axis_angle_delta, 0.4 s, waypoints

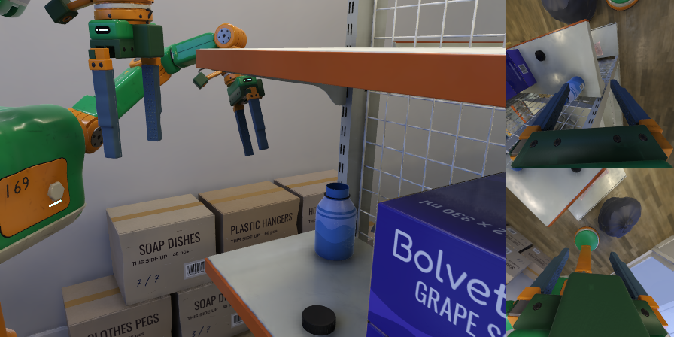R 329 -22 274, 0 0 -100, 0 -100 0, 80. L 381 316 187, 30 -23 -93, -56 74 -37, 80. Camera 618 -449 385, -29 91 -29, 95 30 0

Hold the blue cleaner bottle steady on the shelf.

right position: 0.0 0.0 0.0; rotation: 0.16 -0.98 -0.14 0.1
left position: 1.5 -0.1 -1.6; rotation: -0.71 -0.13 0.69 30.2
